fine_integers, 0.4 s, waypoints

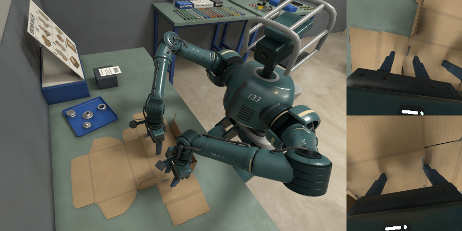R 480 -55 15, 1 0 -100, 0 -100 0, 100. L 484 134 38, 20 -1 -98, -4 -100 0, 49. Base. Camera 673 428 717, -35 -61 -71, -90 42 9
48013,-5507,1487,31408,-2,202,9999,48366,13415,3846,31211,-662,3168,4900,0,0,0

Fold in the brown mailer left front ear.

47823,-5583,16,31467,177,79,10000,47387,12739,2815,31146,-669,3717,10250,14,-8,-5
